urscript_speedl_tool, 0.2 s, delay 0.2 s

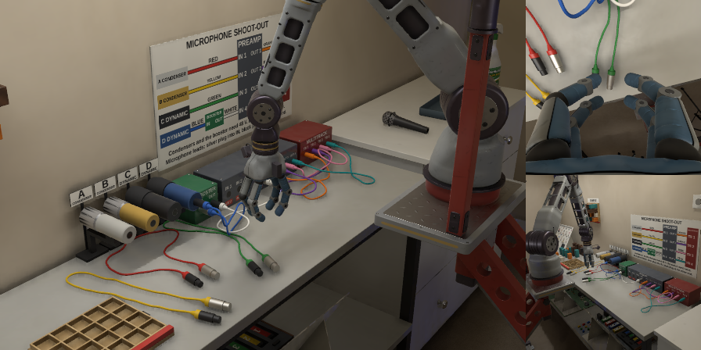R 5 731 1428, 0 100 0, 81 0 59, 31, tips 19 -24 147, 18 24 146, -18 24 146, -18 -23 146. Base. Camera 866, 0 41 91, 100 0 0

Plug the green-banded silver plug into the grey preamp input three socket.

speedl(in_tool([-0.003, 0.004, 0.099, 0.01, 0.00, 0.05]), a=5)
rq_move(192)
set_thumb([0.000, 0.000, 0.000])
set_index([0.000, 0.000, 0.000])
set_middle([0.000, 0.000, 0.000])
set_ring([0.000, 0.000, 0.000])
set_base([0.000, 0.000, 0.00])
